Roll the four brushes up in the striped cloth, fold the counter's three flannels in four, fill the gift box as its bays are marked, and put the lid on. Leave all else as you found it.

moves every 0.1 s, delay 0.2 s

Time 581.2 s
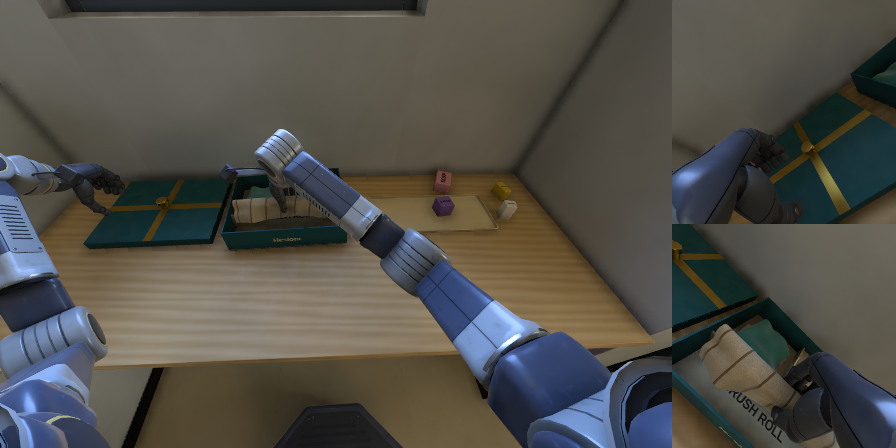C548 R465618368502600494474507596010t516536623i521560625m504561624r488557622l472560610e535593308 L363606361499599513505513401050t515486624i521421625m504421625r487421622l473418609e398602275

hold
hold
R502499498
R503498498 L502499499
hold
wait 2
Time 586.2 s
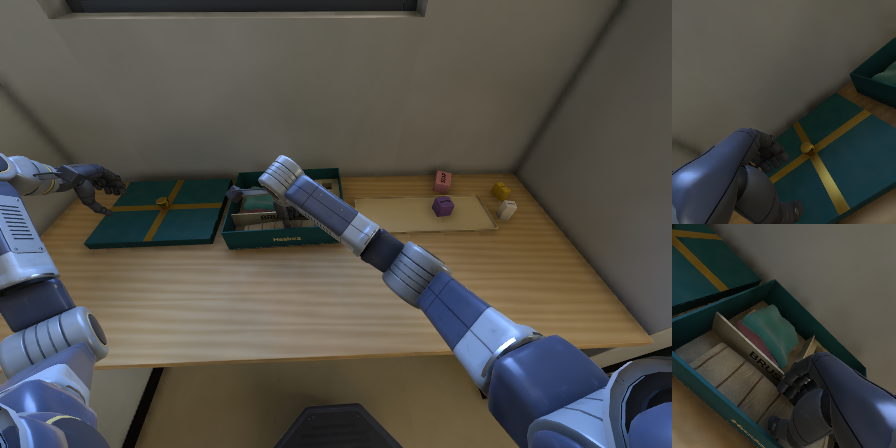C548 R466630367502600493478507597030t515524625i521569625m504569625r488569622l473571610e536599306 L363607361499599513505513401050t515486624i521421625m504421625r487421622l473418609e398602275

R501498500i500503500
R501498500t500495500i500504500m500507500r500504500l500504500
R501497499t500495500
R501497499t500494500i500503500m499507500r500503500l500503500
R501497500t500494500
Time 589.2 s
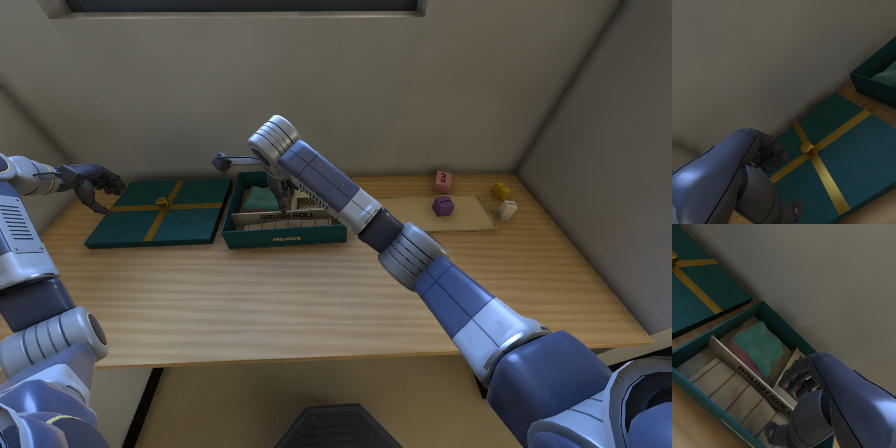C548 R466611366502600493478507597047t515516625i521579626m504577625r487576622l473579609e533591309 L363607361499599513505513401050t515486624i521421625m504421625r487421622l473418609e398602275

Rt500478498i502520497m502524499r502471455l506463464
Rt500486497r501485460l502478458
Rt500494498l500495471
Rm500503500r501500492l500501487
Rm500501500r501501497l501500495
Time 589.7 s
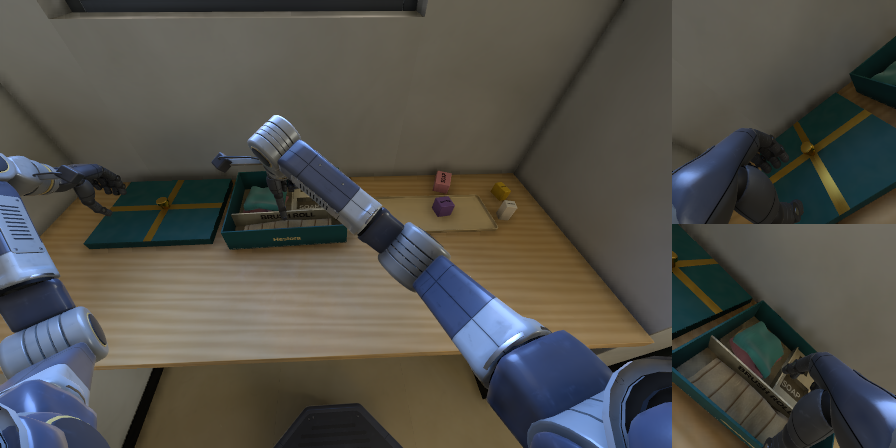C548 R466611366502600493478507597096t515489623i523602626m506605625r490540570l478539565e533591309 L363607361499599513505513401050t515486624i521421625m504421625r487421622l473418609e398602275

Rl501499497
hold
hold
B502499500
B510496500
R502500500 B523492500
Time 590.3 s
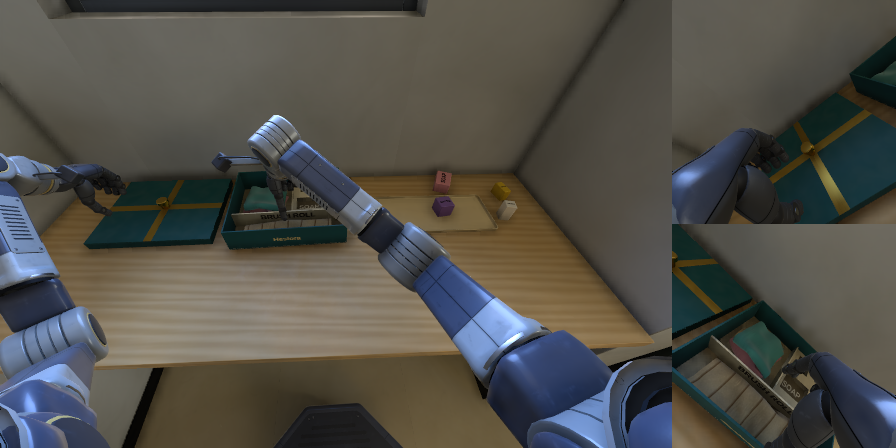C548 R466611366502600493478507597096t515488623i523602626m506606625r491541567l479539560e534591309 L363607361499599513505513401050t515486624i521421625m504421625r487421622l473418609e398602275

B534488500
B540486500
B540486500
B534488500
B524492500
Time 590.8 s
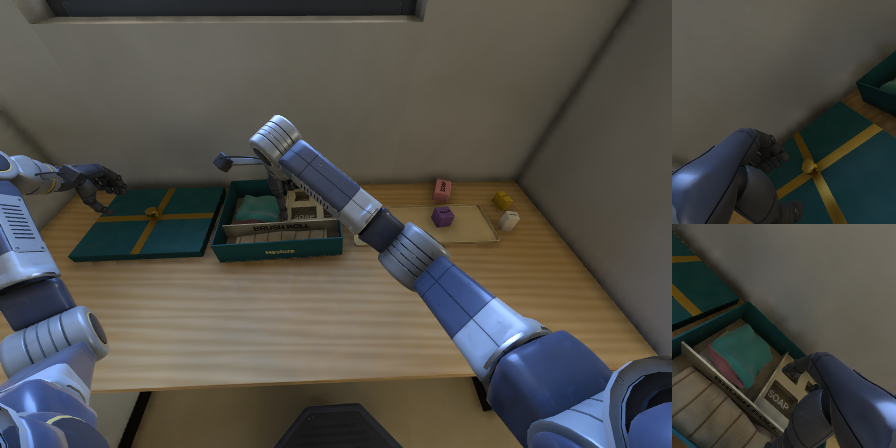C548 R466611367502600493478508597096t515488623i523602626m506606625r491541567l479539560e534591311 L364607361499599513505513401050t515486624i521421625m504421625r487421622l473418609e399602277

B511496500
R499497495
hold
hold
hold
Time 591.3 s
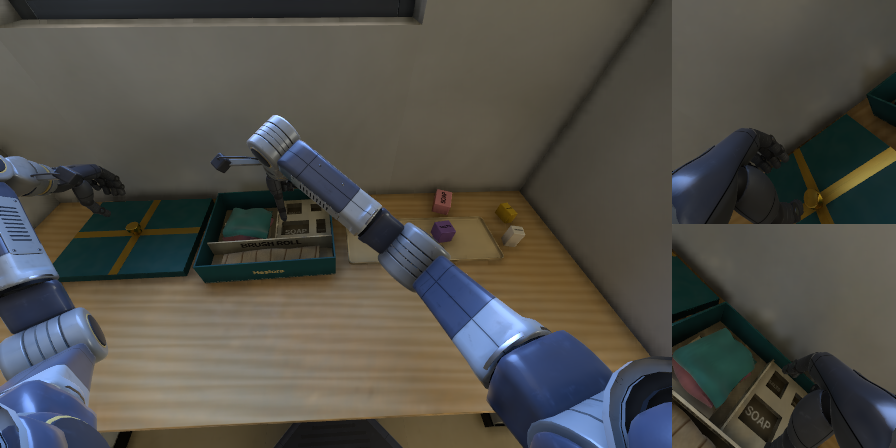C548 R465611366502600493478507597096t515488623i523602626m506606625r491541567l479539560e533591309 L363607360499599513505513401050t515486624i521421625m504421625r487421622l473418609e398602274

hold
hold
hold
hold
hold
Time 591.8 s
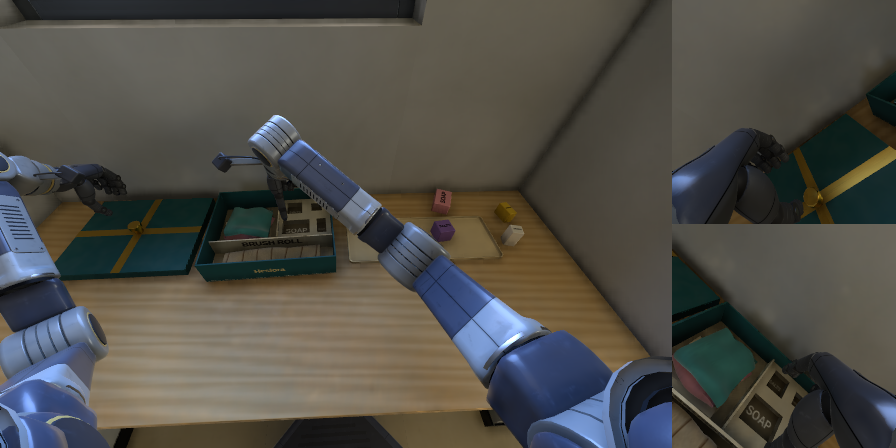C548 R466611366502600493478508597096t515488623i523602625m506606625r491541567l479539560e533590309 L363607361499599513505513401050t515486624i521421625m504421625r487421622l473418609e398602275

hold
hold
hold
hold
hold
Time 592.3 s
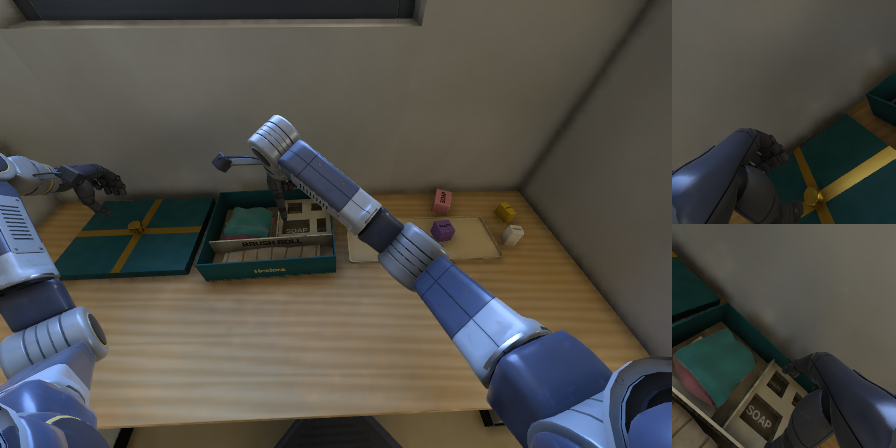C548 R466611366502600493478507597096t515488623i523602625m506606625r491541567l479539560e533591309 L363607361499599513505513401050t515486624i521421625m504421625r487421622l473418609e398602275

hold
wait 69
R510499501501498499500t500502501i500501500m500498500
R520499503502496499500i500499500
R529499506502494498500i500499500
R534498507502492497500t500503501i500498501m500497500
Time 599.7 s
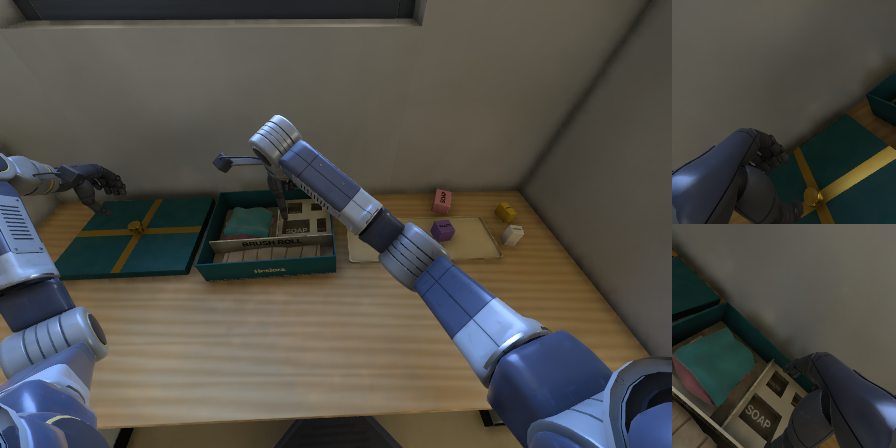C548 R468611367503600494476507597096t515488623i524604625m506605625r491541567l479539560e537592309 L363607361499599513505513401050t515486624i521421625m504421625r487421622l473418609e398602275

R539499508503491497500
R543499509504490497500t500503500i500497500m500496500
R544499509503490496500t500503501i500497501m500498501r500500499l500500499
R544498509503490496500t500508502i500495501m500496501r499500497l500500498e531505497
R544499509504490496500t500502500i500499500m500499500r499500500l500501500e531504496
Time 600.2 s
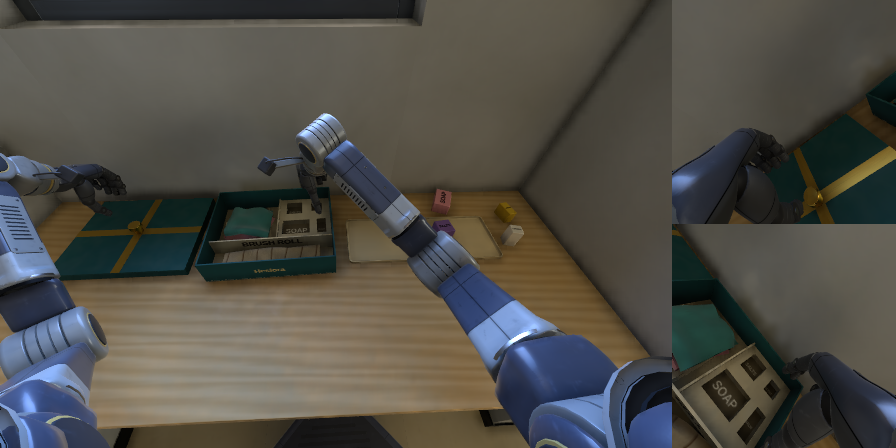C548 R489611372509600501461503592093t515493624i523600626m506601625r491541567l479539560e552597309 L363607361499599513505513401050t515486624i521421625m504421625r487421622l473418609e398602275

R545499509504490496500t500505501i500498500m500497500r500500499l500500499
R545499509503490497500t500500499i500499499m500497499r500500501l500500501
R545499509503490497500t500499500i500501500m500499500
R545500510504490496500t500504500i500498500m500497500r500500499l501500499
R544501510504490496500t500502499i500497499m500497500r500500501l501500500
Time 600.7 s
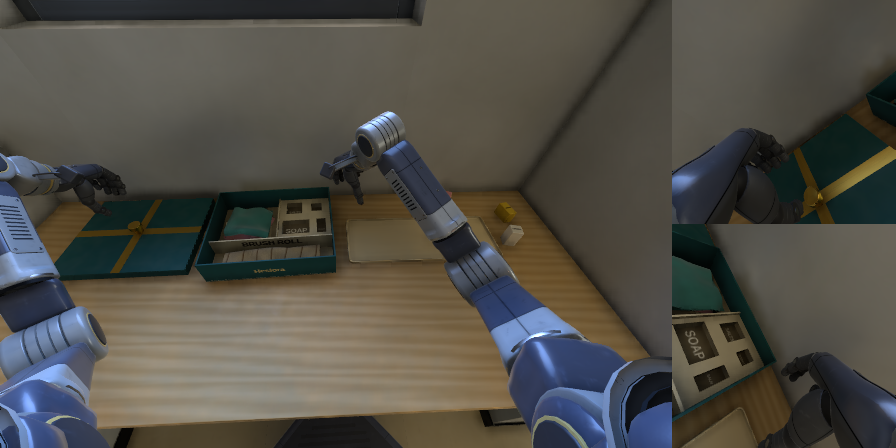C548 R513610379515598510444501583084t515498625i523597626m506597625r490541565l478539559e568600305 L363607361499599513505513401050t515486624i521421625m504421625r487421622l473418609e398602275

R544502510503489497500t500501499i500497499
R544502510503489497500t500500499i500497500m500497500l500500501
R544503510504489497500t500502500i500499500e521498492
R545504511504489497500t500508501i500496501m500495500r500500498l500500498
R545505511504489497500t500501500i501500500m500499500r500500499l501500500
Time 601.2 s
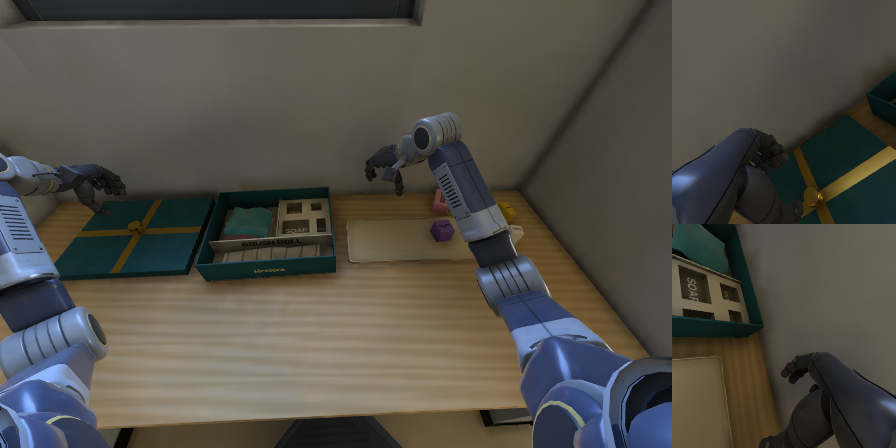C548 R538611385518596520428499569079t515500624i523594625m506593625r490541566l479539559e580601300 L363607361499599513505513401050t515486624i521421625m504421625r487421622l473418609e398602275

R544505511503489498500t500505500i500498500m500497500r500500499l500500499
R543505511503489498500t500498500i500501500m500499500r500500501l500500501
R543505510504489497500t500503500i500498500m500497500r500500499l500501500
R543506510505488497500t500501500i500498500m500499500r500500501l500500501
R542508510505487497500t500501500i500500499
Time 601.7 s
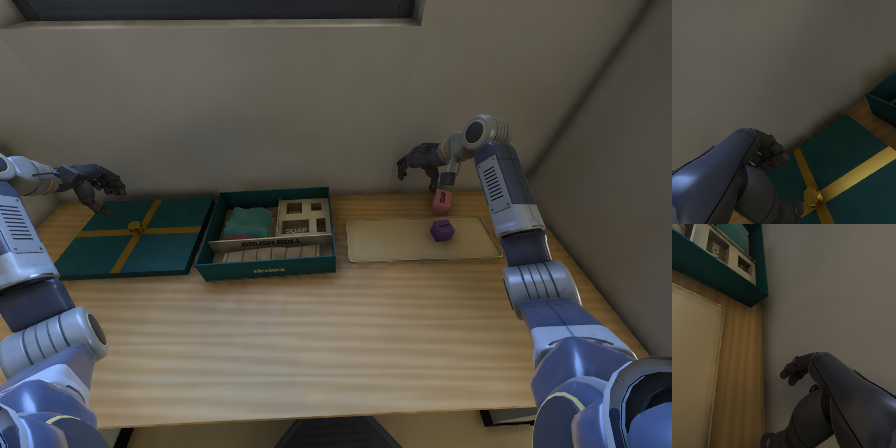C548 R559614392517594529416499554071t515505625i524592626m506590625r490540565l479539559e587599298 L363607361499599513505513401050t515486624i521421625m504421625r487421622l473418609e398602275

R538512509503490497500t500505500i500498500m500496500r500500499l500500499
R531514508502494498500t500499500i500501500m500499500r500500501l501500500
R522515505502497499500t500504500i500497501m500498500r500500499l501500499
R515514503501498499500t500498500i500498500m500502500r500500501l500500501
R508508501
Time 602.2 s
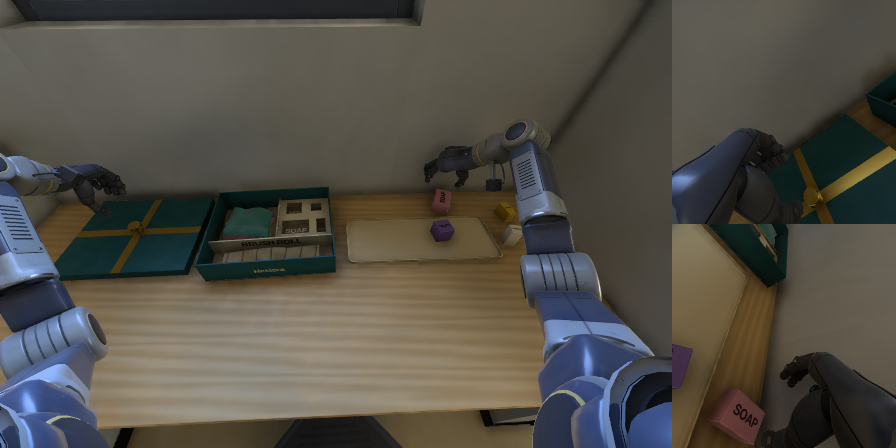C548 R582621399515591539407500537066t515507625i524590626m506587626r490540566l479539559e590593300 L363607361499599513505513401050t515486624i521421625m504421625r487421622l473418609e397602275

hold
R500499498501500500500
hold
hold
hold
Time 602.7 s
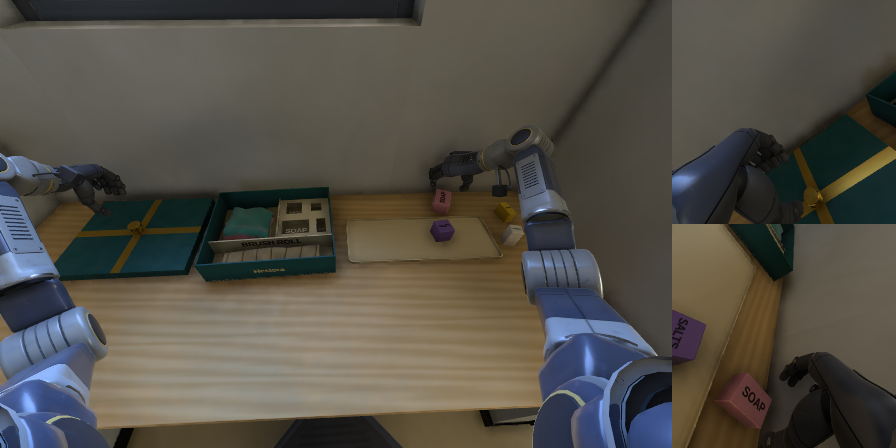C548 R585624400515591540406500535067t515506625i524588626m506588626r490540566l478539560e590592300 L363607361499599513505513401050t515486624i521421625m504421625r487421622l473418609e398602275

hold
R499499499
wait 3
R499503498m500499500
R499507498t500504500i500497500m500497500r500500498l501500498
R498510497t500499500i501500500m500499500r500499500l501500500
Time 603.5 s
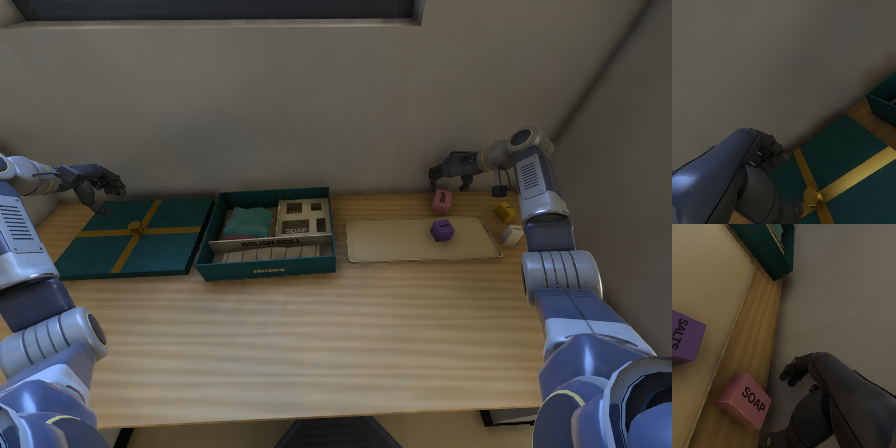C548 R585624400515591540406500535067t515506625i524588626m506588625r490540566l478539560e590592300 L363607361499599513505513401050t515486624i521421625m504421625r487421622l473418609e397602275

R498512496t500503500i500498500m500497500r500500499l500500499
R499514497500499500500t500500499m501500500r500500501l500500501
R499516497t500502500m500498500
R499515498t500500499m500500499
R499513498m500499500
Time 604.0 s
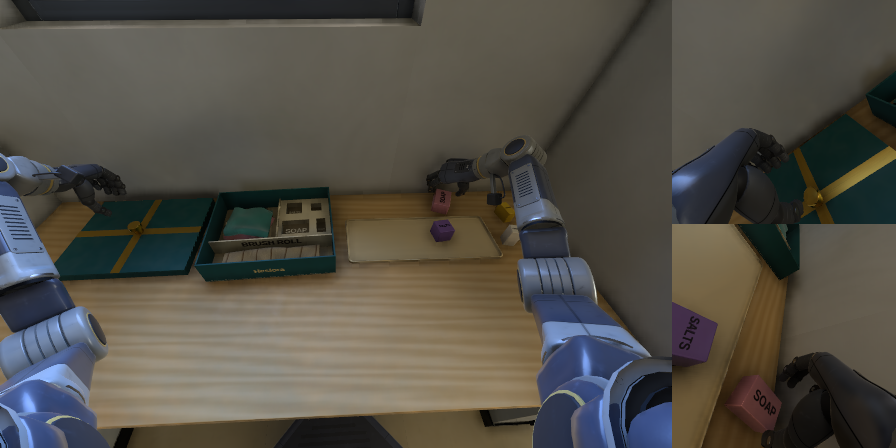C548 R584631399515591540406500535063t515508625i524586626m506586626r490540565l479539559e589596298 L363607361499599513505513401050t515486624i521421625m504421625r487421622l473418609e397602275

R500511498m500501500
R500508499
R500503499
hold
Rt500506501i500496500m500496500
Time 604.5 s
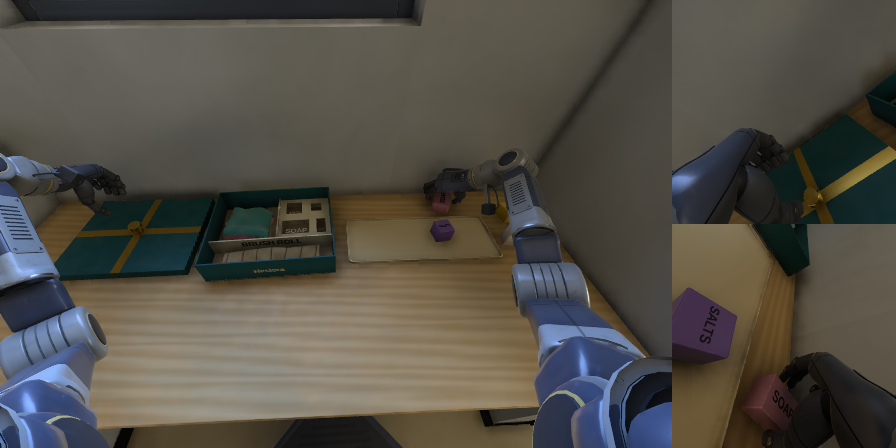C548 R583637398515591540406500535062t515508624i524586626m506585625r490540566l479539560e588598298 L363607361499599513505513401050t515486624i521421625m504421625r487421622l473418609e397602275

Ri500495500m500495500
Rt500506500m500495500
Rt500504500i500495500m500495500
Rt500504500i500495500m500495500
Ri500495500m500495500
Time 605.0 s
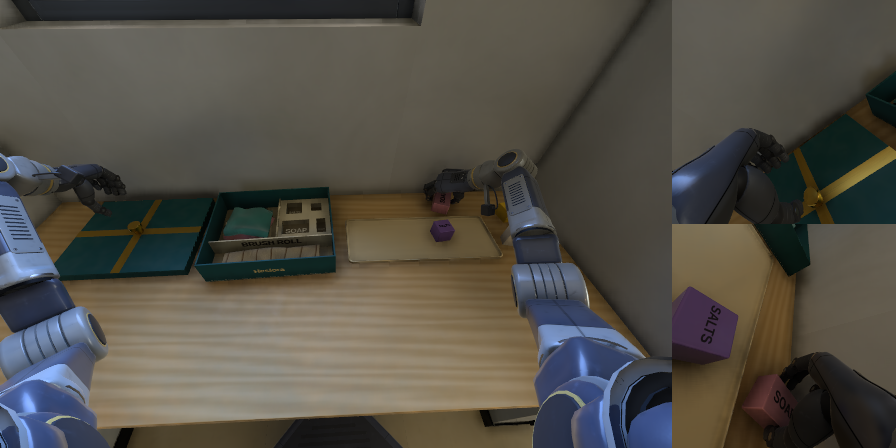C548 R583637398515591540406500535053t515513625i524581626m506581625r490540566l479539560e588598298 L363607361499599513505513401050t515486624i521421625m504421625r487421622l473418609e397602275

Rt500504500i500495500m500495500
Rt500499500i500495500m500495500
Rt500503499i500499499m500499499
Rt500509499i500498499m500498499r500500498l500500498
Rt500513498i500498499m500498499r500500497l501500497
Rt500511499i499496500m500496499
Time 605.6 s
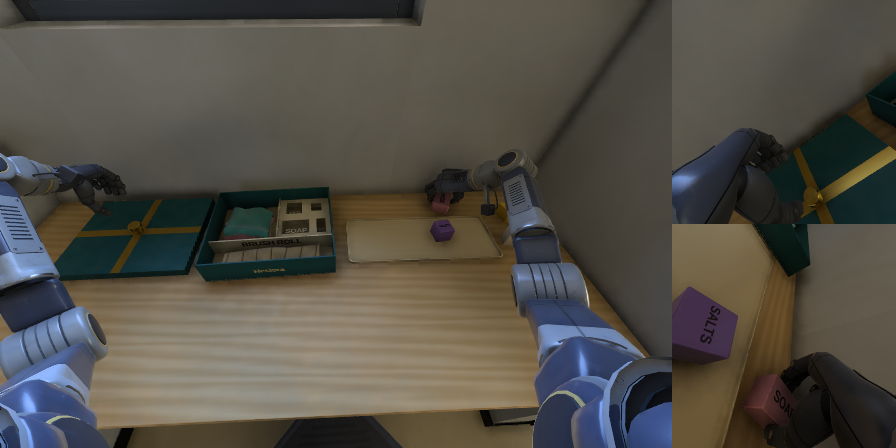C548 R583637398515591540406500534046t515515624i524575625m506575625r490540566l479539559e588598298 L363607361499599513505513401050t515486624i521421625m504421625r487421622l473418609e398602275

Ri499494500m500494499r500500497l501501497
Rr500500497
Rl500500498
Rt501511499m500495499r500500497l500500498
hold
R500498499r500501497l500501498
